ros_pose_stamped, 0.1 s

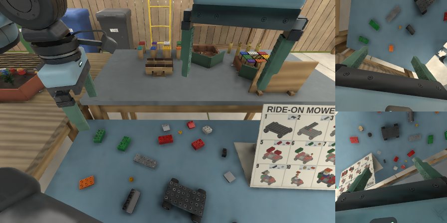R 431 17 1180, 0 0 -100, 0 100 0, 110. L 380 296 1067, 0 0 -100, -85 -52 0, 110. Base. Head 20 43. Camera 198 28 1297, 69 25 -68, 34 -94 0
right_pose: {position: {x: 0.4314, y: 0.0174, z: 1.1798}, orientation: {x: 0.000, y: 1.000, z: 0.000, w: 0.000}}
right_gripper: {position: 0.1100}
left_pose: {position: {x: 0.3801, y: 0.2956, z: 1.0673}, orientation: {x: 0.873, y: -0.489, z: 0.002, w: 0.000}}
left_gripper: {position: 0.1100}
base: {forward: 0.0000, left: 0.0000, turn_left: 0.000}
head: {pan: 0.346, tilt: 0.751}

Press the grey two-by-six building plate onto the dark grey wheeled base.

right_pose: {position: {x: 0.4318, y: 0.0177, z: 1.1798}, orientation: {x: 0.000, y: 1.000, z: 0.000, w: 0.000}}
left_pose: {position: {x: 0.3892, y: 0.2844, z: 1.0277}, orientation: {x: 0.907, y: -0.422, z: 0.002, w: 0.000}}
base: {forward: -0.0001, left: -0.0002, turn_left: 0.000}
